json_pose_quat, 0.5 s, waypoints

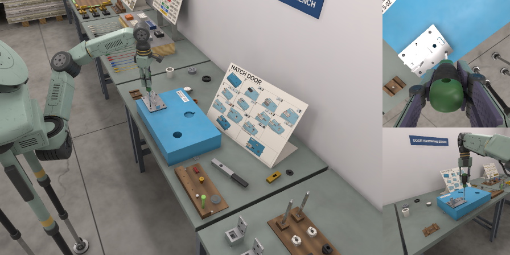R 696 184 270, 0 0 -100, -63 -78 0, 30. Base. Camera 349 -979 1042, 33 67 -67, 89 -45 0
{"arm": {"position": [0.696, 0.184, 0.270], "rotation": [0.001, 0.943, -0.332, -0.001], "gripper": 0.030}, "base": [0.000, 0.000, 0.000]}

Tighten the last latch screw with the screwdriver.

{"arm": {"rotation": [0.000, 0.967, 0.255, 0.000], "gripper": 0.001}}
